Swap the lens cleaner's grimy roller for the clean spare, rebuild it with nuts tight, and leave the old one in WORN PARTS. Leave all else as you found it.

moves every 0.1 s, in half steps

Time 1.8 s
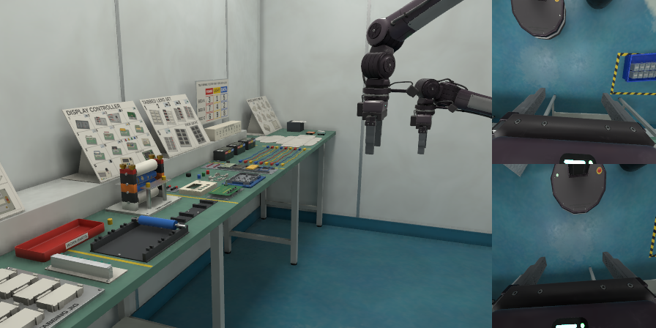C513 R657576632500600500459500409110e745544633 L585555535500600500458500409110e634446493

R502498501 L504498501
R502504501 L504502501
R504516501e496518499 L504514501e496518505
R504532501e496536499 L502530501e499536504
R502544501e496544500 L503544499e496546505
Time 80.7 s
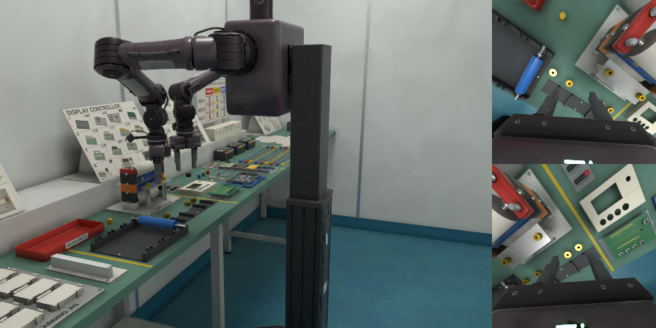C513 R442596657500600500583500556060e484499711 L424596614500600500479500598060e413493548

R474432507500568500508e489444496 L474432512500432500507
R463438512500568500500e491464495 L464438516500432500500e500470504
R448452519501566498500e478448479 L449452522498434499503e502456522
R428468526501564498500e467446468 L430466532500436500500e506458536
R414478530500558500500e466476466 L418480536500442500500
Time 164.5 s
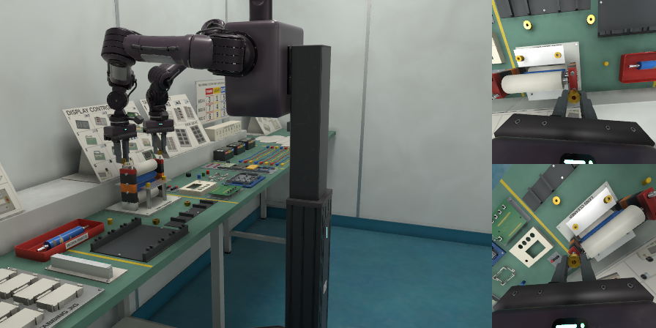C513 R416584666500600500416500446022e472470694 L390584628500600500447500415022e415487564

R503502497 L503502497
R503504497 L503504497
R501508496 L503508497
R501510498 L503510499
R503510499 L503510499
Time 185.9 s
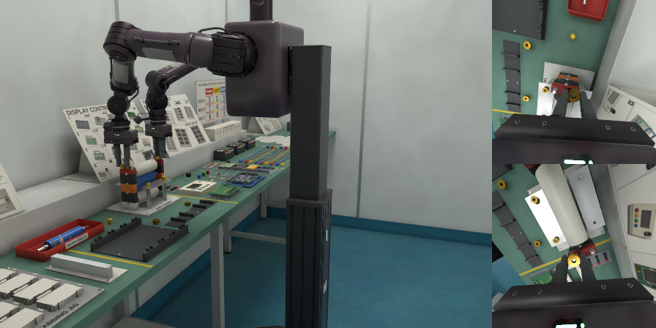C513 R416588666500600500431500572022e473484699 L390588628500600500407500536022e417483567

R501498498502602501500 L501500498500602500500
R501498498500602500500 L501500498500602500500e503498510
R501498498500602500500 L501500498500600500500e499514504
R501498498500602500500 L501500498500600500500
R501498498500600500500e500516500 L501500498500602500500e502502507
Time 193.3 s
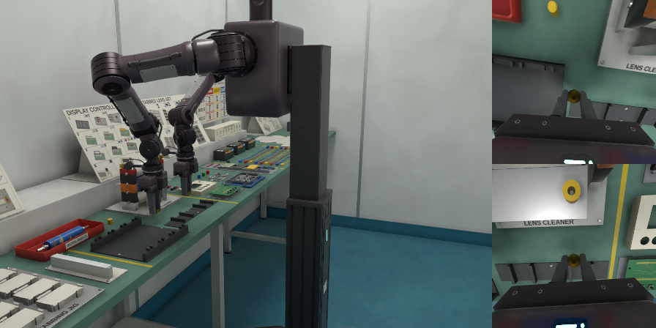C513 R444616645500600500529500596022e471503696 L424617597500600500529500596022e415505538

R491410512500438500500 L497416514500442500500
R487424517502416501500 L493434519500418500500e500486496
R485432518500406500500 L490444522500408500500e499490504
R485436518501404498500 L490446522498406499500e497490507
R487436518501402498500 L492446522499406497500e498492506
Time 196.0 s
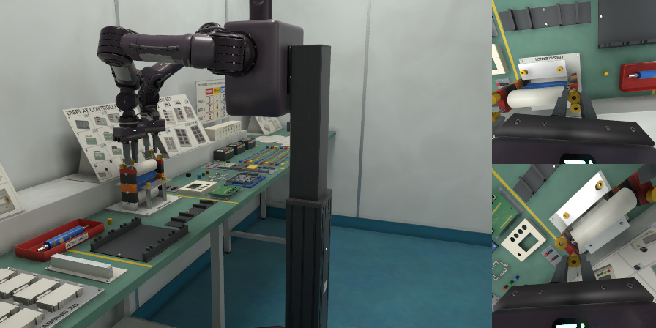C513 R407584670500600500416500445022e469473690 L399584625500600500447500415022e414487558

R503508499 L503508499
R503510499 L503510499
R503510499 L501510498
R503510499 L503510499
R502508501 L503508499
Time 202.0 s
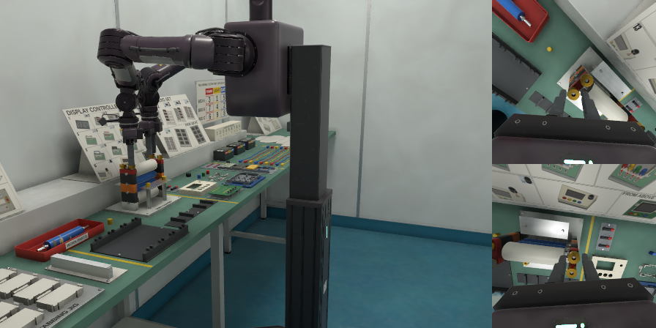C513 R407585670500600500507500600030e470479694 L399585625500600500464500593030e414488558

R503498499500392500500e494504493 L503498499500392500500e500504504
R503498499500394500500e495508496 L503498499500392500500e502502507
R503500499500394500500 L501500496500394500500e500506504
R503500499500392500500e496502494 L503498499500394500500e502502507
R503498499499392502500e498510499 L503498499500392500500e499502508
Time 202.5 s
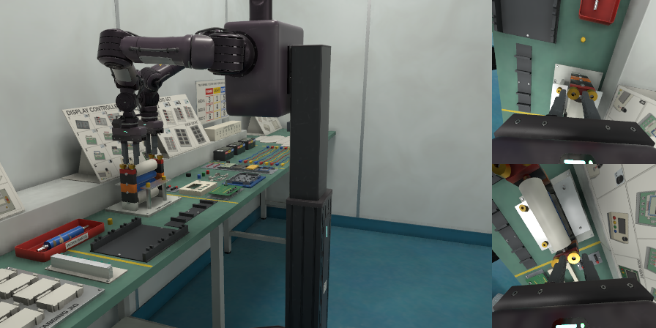C513 R407585670500600500418500558030e469478693 L399585625500600500402500518030e414488557

R504498501500394500500e498510499 L503498499500392500500e499500508
R503498499500394500500 L503498499500394500500e500506504
R503498499500394500500e493490485 L503498499500394500500e498504506
R503500499500398500500 L503502499500398500500
R501510498500426500500 L503510499500426500500e500516506
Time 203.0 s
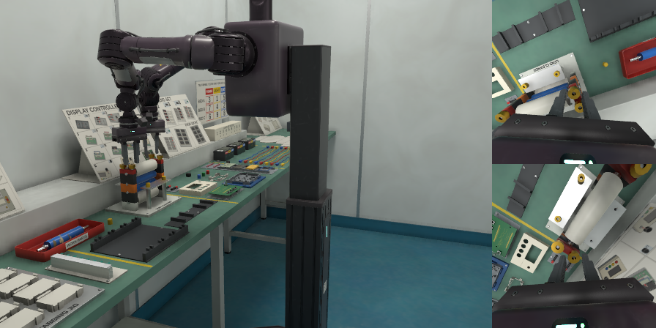C513 R407585670500600500407500462030e469476692 L399585625500600500432500427030e414489557

R503518499500460500482 L503520497500460500482
R503514499499484502500 L503514499500484500500
hold
R504498500500500500500
L503498499502500501500
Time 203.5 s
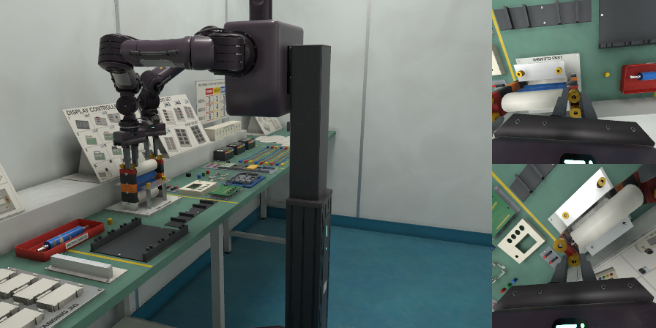C513 R407588670500600500416500446022e468476691 L399588625500600499447500415022e414491558

R503498499
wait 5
L503498497
hold
hold
R503498499500546500500 L503498497500546500500
R503498499500594500500 L503498497500594500500
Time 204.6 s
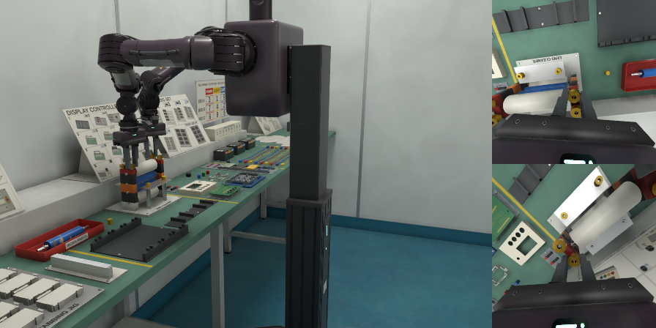C513 R407588670500600500414500449022e468477691 L399588625500600500444500417022e414491558

R503498499500610500500 L503498497500612500500e503474514
R503498499500610500500 L503498497500612500500
R503498499500612500500 L503498497500610500500
R503498499500612500500 L501498496500610500500e506468517
R503498499500612500500 L501498496500612500500
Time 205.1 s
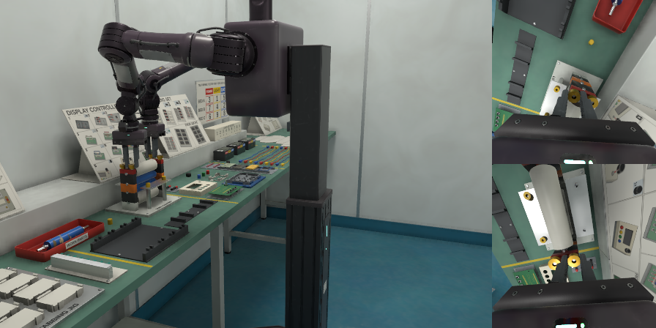C513 R407588670500600500419500558022e470486696 L399588625500600500402500518022e415483561

R501498498500610500500 L501498496500612500500
R501498498500610500500 L501498496500610500500
R501498498500612500500 L501498496500610500500e505490515
R501498498500612500500e497510497 L501498496500612500500e502500507
R501498498500610500500e496500494 L501498498500612500500e500502504
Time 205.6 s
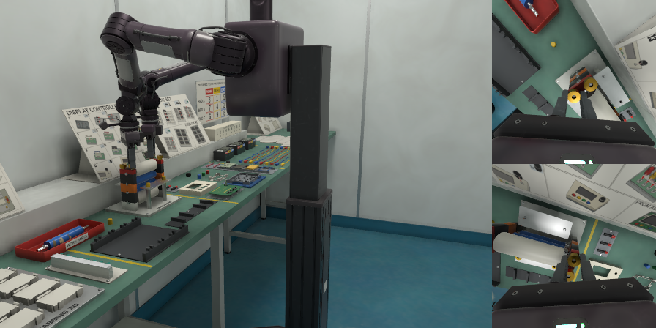C513 R407588670500600500500500600022e471492697 L399588625500600500457500590022e417478563

R501498498500610500500e496500494 L501498498502610501500e498506499
R500498500499612502500e496500494 L501498498502610501500e499504502
R502498501499610502500e497502497 L501498498500610500500e499506502
R502498501500612500500e498500495 L501498498502612501500e499506502
R502498501500612500500e497504497 L501498498502612501500e500502504
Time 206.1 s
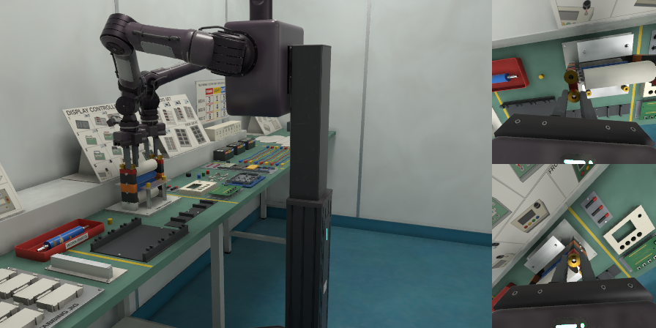C513 R407588670500600500592500540022e471492697 L399588625500600500566500575022e416478563

R502498501500612500500e498502495 L501498498500612500500e500502504
R502498501500610500500e496500494 L501498498500610500500e499506502
R502498501500610500500e497502497 L501498498500610500500e500502504
R502498501500612500500e496500494 L501498498500612500500e502500507
R502498501500612500500e497504497 L503498499500612500500e499504502
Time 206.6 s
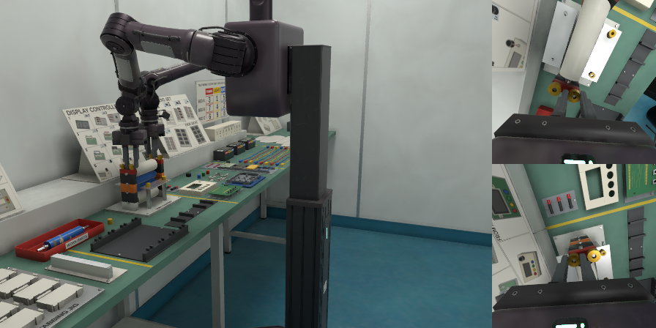C513 R407588670500600500586500448022e471492697 L399588625500600500599500490022e416478563

R502498501500610500500e498502495 L503498499500612500500e499504502
R503498499500610500500e496502494 L503498499500612500500e502498507
R503498499500612500500e493502495 L503498499500612500500
R503498499500604500510e496504494 L503498499500602500510
R503498499500564500508 L503498499500564500508
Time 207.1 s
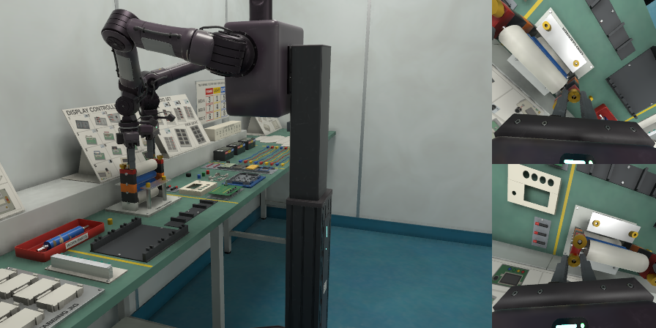C513 R407588670500600500488500401022e471492698 L399588625500600500532500405022e418475565

R503498499500522500500 L503498499500522500500
L503498499500504500500
R503496499500498500500 L503496499500498500500
R503486499500488500500 L501486498500488500500
R503476499500472500500 L501476498500472500500
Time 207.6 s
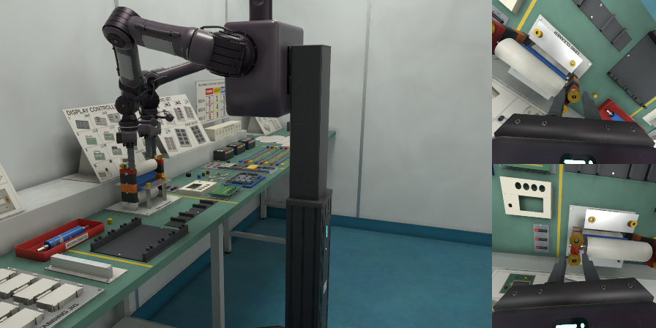C513 R407587670500600500482500402030e471492698 L399587625500600500526500403032e418474565

R503480497500440500500e496474494 L503482497500440500500
R505492498500408500500e493470489 L503492497500410500500
R503498497500396500500 L503498497500396500500
R501500498500394500500 L501500498500392500500
R503500499500392500500 L503502499500392500500
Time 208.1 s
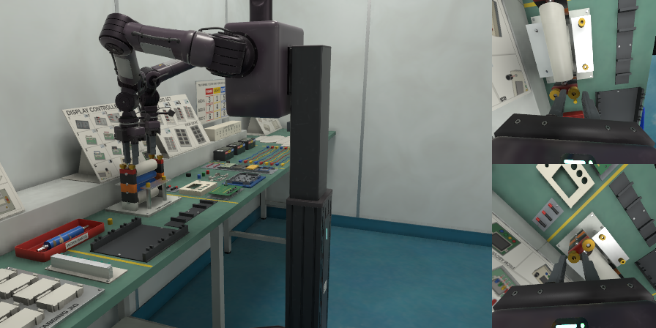C513 R407585670500600500559500419030e471485696 L399585625500600500588500452030e416479561

R503498499502392501500e490474481 L503498499500394500500
R503498499502394501500 L503498499500394500500
R503498499500394500500 L503498499500394500500
R504498500500392500500e495490490 L503500499500394500500
R503496499500394500500e497502497 L503498499500392500500e500520500
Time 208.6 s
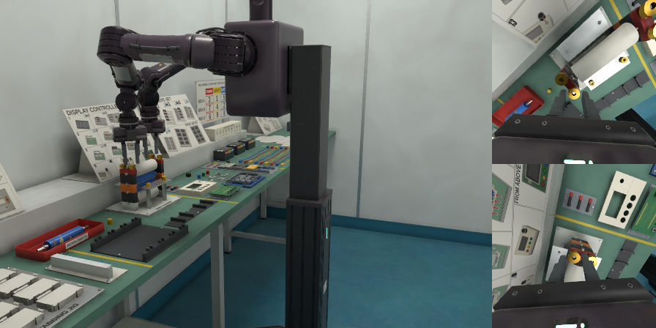C513 R407585670500600500600500508030e469479693 L399585625500600500587499549030e414487557

R502500501500394500500e496508499 L503498499500392500500e503506503
R502500501500394500500 L502498501499394502500e502498511
R504498500500394500500e496502494 L503498499500394500500e501502509
R503496497499392502500e497510501 L503498499500394500500e502504505
R503500499500392500500e496510499 L503500499500392500500e502506505
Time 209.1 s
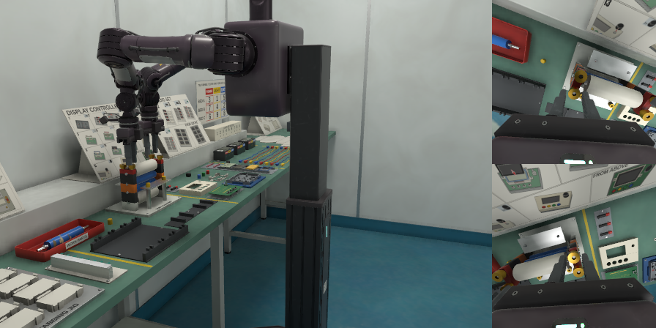C513 R407585670500600500546500589030e470479694 L399585625500600500504500600030e414488557

R503500499500392500500e496506494 L503498499500392500500e499504508
R503498499500394500500e496504494 L501498498500394500500e500504506
R502498501500394500500e496502494 L503498499500394500500e502498507
R503498499500394500500e496502494 L503498499500392500500
R503498499500394500500e497506497 L503498499500392500500e500502506
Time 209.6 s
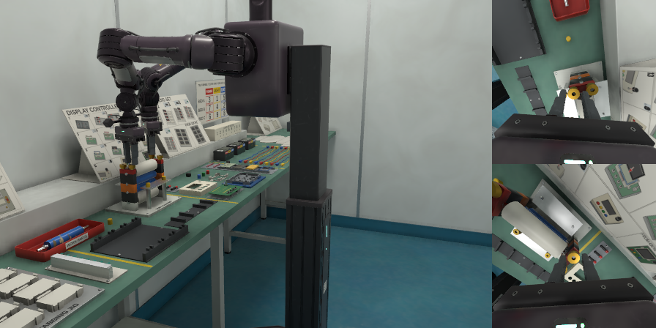C513 R407585670500600500448500586030e469479693 L399584625500600500417500555030e414488557

R503498499500392500500e495504496 L503500497500394500500e504498506
R503498499500392500500e496502494 L503498499500394500500e501498509
R503498499500394500500e497506497 L503498499500392500500e500506506
R503498499500394500500 L503498499500392500500e500502504
R503500499500392500500 L503500499501394498500e500506504
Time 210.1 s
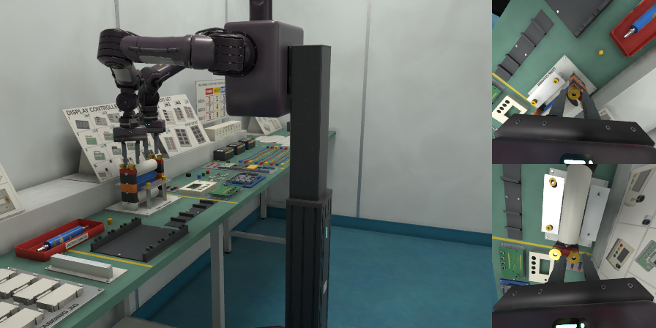C513 R407585670500600500400500501030e469478693 L399585625500600500409500458030e414488557

R503500499500398500500 L503500499500400500500e500502506
R503510499500428500500 L501510496500426500500
R503518499500460500482 L503520499500458500482
R503514499500482500500 L503516499500482500500
hold
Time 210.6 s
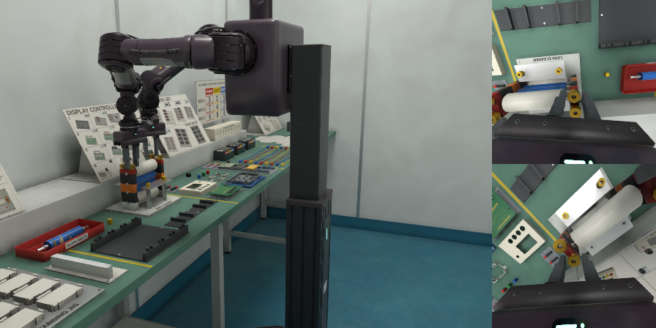C513 R407588670500600500416500446025e468475689 L399588625500600500447500415030e414491558

hold
hold
hold
hold
hold
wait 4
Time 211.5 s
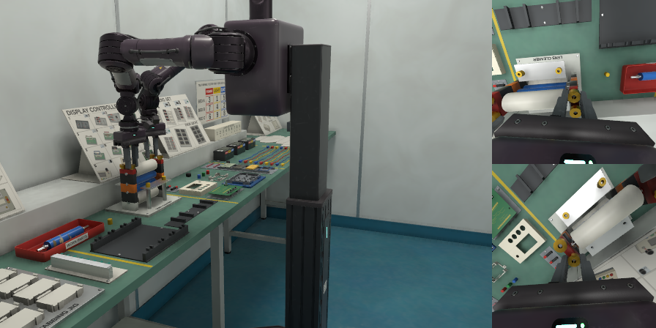C513 R407588670500600500416500446022e468475689 L399588625500600500447500415022e414491558

R501496498499546502500 L503498499500546500500
R501496498499594502500 L503498499500594500500e502474511
R500496500499610502500 L503498499500610500500
R500496500499610502500 L503498499500610500500
R501496498500612500500 L501498498500612500500e507472522
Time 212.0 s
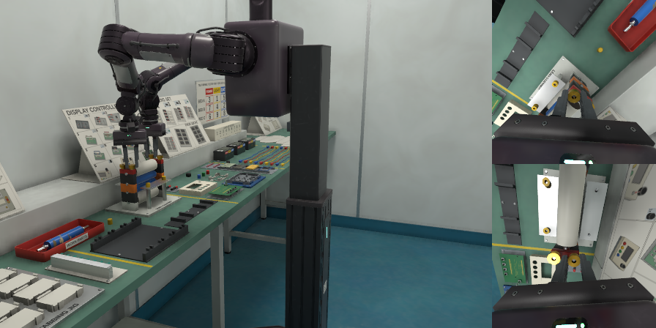C513 R407588670500600500404500529022e469481693 L399588625500600500401500486022e415485559

R501496498500612500500 L501498498500612500500
R501496498500610500500 L501498498500610500500
R503496499500612500500 L501498498500612500500
R503496499500612500500 L501498498500612500500e505490515
R503496499500610500500 L501498498500610500500e502500507
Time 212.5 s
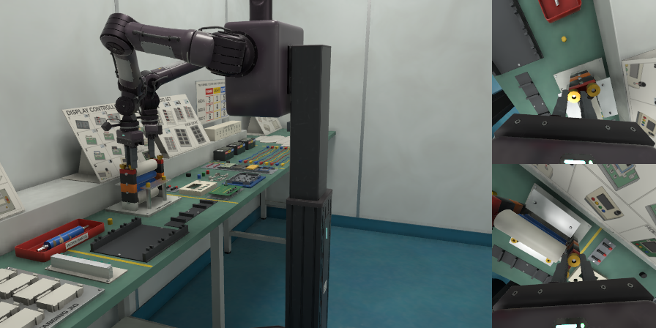C513 R407588670500600500479500598022e471490697 L399588625500600500439500580022e416478563

R503496499500610500500e497514497 L501498498500610500500e500504504
R503496499500612500500 L501498498502612501500e500502504
R503496499500612500500e494502493 L501498498502612501500e500504504
R503496499500610500500e493498491 L501498498502610501500e499508502
R503496499500610500500e495500492 L501498498502610501500e499506502
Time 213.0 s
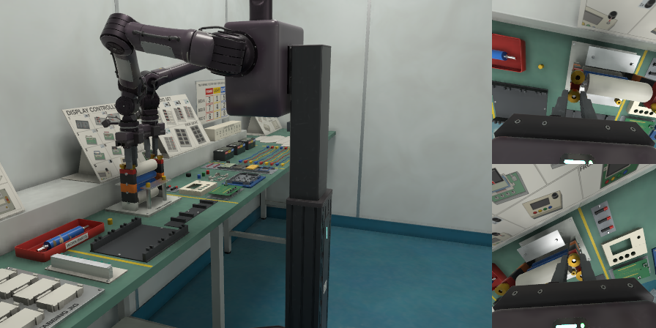C513 R407588670500600500575500567022e471492698 L399588625500600500539500592022e416478563

R503496499500612500500e495500492 L501498498502610501500e500504504
R503496499500612500500e494504493 L501498498502612501500e500504504
R501496498500610500500e495502492 L501498498502612501500e500504504
R501496498500610500500e494502493 L501498498502610501500e500502504
R501496498500612500500e494502493 L501498498500610500500e500504504
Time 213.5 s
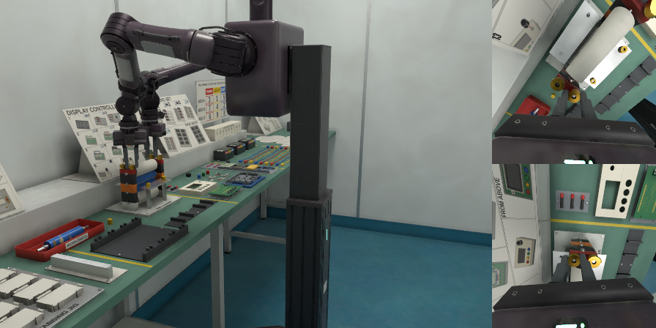C513 R407588670500600500595500468022e471492698 L399588625500600500599500511022e417478563

R501496498500612500500e494500493 L501498498500612500500e499506502
R501496498500612500500e496502494 L501498498500612500500e500502504
R501496498500610500500e496500494 L503498499500610500500e502498507
R501496498500610500500e494504493 L503498499500612500500
R501496498500612500500e496500494 L503498499500612500500e505490515
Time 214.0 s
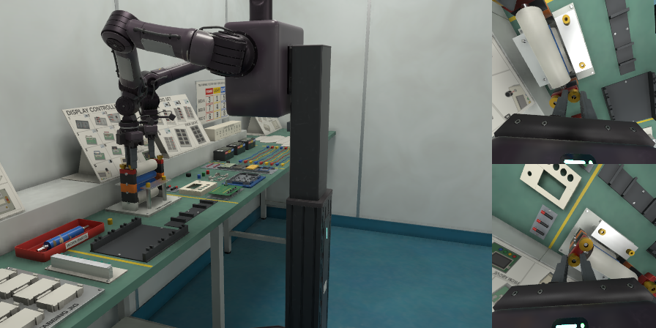C513 R407588670500600500529500404022e471492697 L399588625500600500567500425022e417476564

R501496498500604500510 L503498499500604500510e510478519
R501496498500564500508 L503498499500564500508
R501496498499522502500 L501498498500522500500
hold
hold
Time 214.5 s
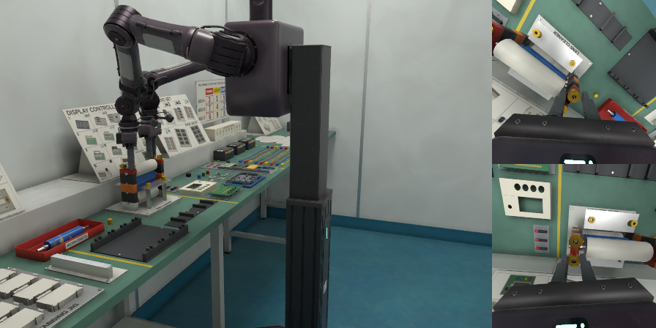C513 R407588670500600500479500402022e471493698 L399588625500600500522500403030e418473566

L503498497
hold
R503498499
R504498500500498500500 L503496499500498500500
R504488500500488500500e495480492 L503486499500488500500e500502504
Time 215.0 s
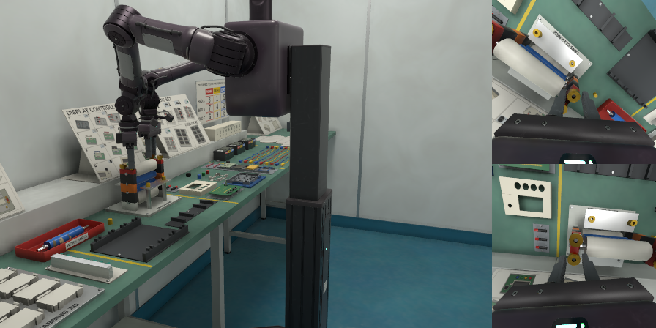C513 R407588670500600500479500402030e471493698 L399588625500600500523500403030e418473566

R503476497500472500500e495464492 L503476499500474500500
R501480496500440500500e493464489 L503482499500442500500
R503492497500410500500e493478489 L503494497500408500500
R503498499500396500500e490486486 L501500496500394500500
R502502501500394500500 L501500498500394500500
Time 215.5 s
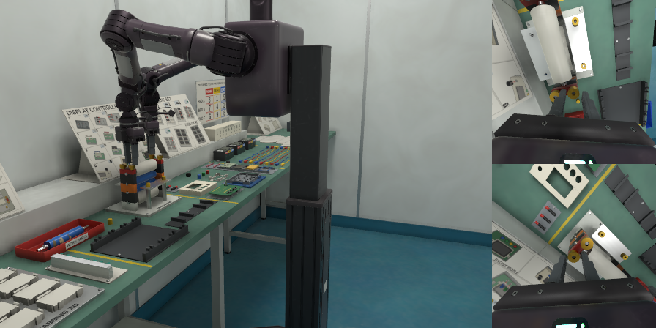C513 R407584670500600500551500414030e471485696 L399585625500600500583500444030e417476562

R502498501500394500500 L500498500500394500500
R503498497502394501500 L503498499500394500500
R503498497502392501500 L503498497500394500500
R503498499500392500500 L503498497500394500500
R503498499500394500500e496494492 L503500499500392500500
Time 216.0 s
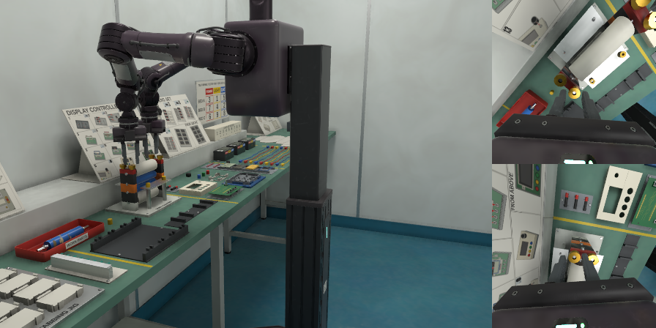C513 R407584670500600500600500498030e469479693 L399584625501600500591499540030e415484558

R503498499500394500500e496502494 L502500501500392500500
R504498501500394500500e496504494 L503498499500394500500e499518502
R502498501500392500500e496504494 L503498499499394502500e500504506
R503498499500392500500e497508497 L503498499499392502500e499498508
R503498499500394500500 L503498499500392500500e500502504
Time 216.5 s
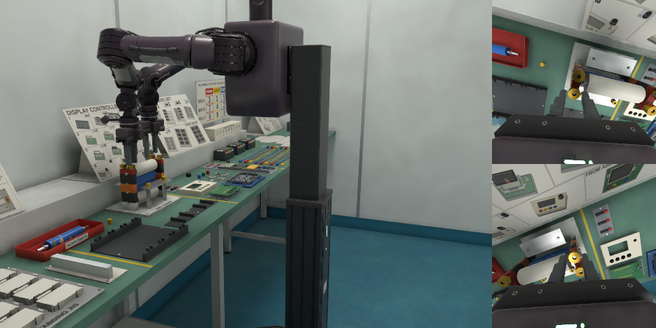C513 R407584670500600500554500584030e469479693 L399585625500600500513500599030e414488557

R504500500500394500500e496502494 L503498499500394500500e500502506
R503498497499392502500e498508499 L503498499500394500500e497504507
R503498499499392502500e497504497 L503498499500394500500e499498508
R502500501500394500500e494504493 L503500499500392500500e503504503
R502498501500394500500e494506493 L503498499500392500500e502502507
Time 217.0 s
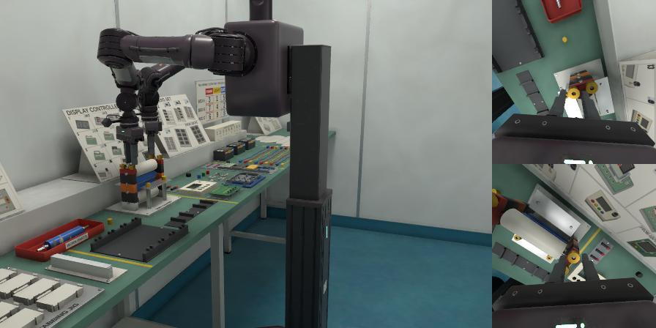C513 R407585670500600500457500590030e469478693 L399585625500600500423500563030e414488557

R503498499500392500500e495510496 L501498496500392500500
R503498497500392500500 L503498499500394500500e500500504
R503498499500394500500e496502494 L503500499500394500500e502498507
R503496499500394500500e496508499 L502498501500394500500e502498507
R504498501500394500500 L503498499500392500500e499504502
